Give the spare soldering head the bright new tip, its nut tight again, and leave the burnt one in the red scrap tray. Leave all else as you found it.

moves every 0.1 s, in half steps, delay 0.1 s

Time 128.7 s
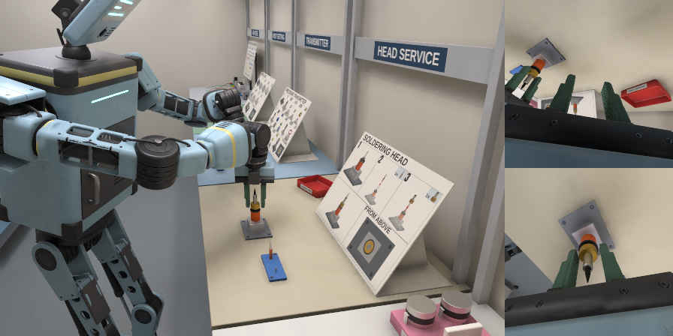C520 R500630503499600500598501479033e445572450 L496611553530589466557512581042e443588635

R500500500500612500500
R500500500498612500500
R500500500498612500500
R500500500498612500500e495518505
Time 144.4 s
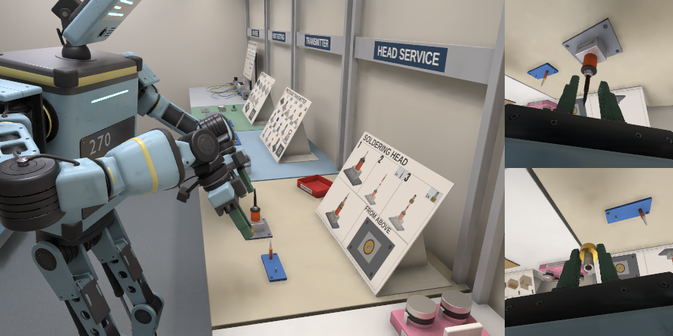C520 R496610430546588492498510599025e412560387 L494621508543585470557500582030e459603595

L524518483
L524516483
L520512489
L513506492500502500500
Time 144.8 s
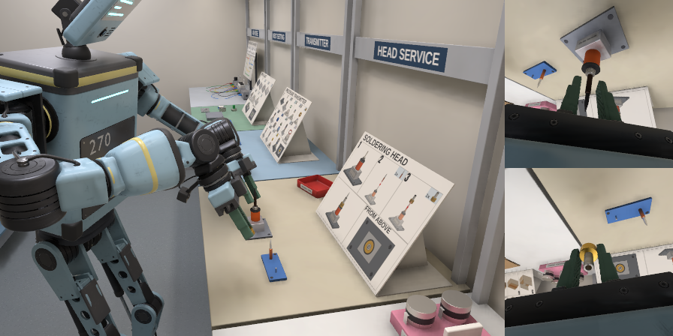C520 R496610430546588492498510599025e412560387 L499624504543585470557500582024e459603592

hold
L500500498500500500497
hold
L500502500500500500479
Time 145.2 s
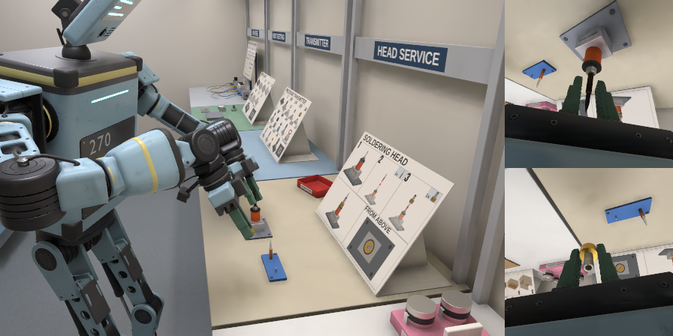C520 R496610430546588492498510599025e412560387 L500625503543585470558499582021e460602591

hold
hold
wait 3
L500494500
L500486500
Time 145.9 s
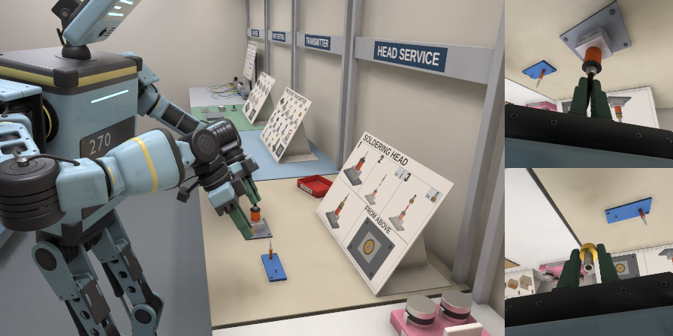C520 R496610430546588492498510599025e412560387 L501625503543585470558499582008e460602591

L500472500
L500462502
L505458507500498502500e511488495
L512462516500496502500
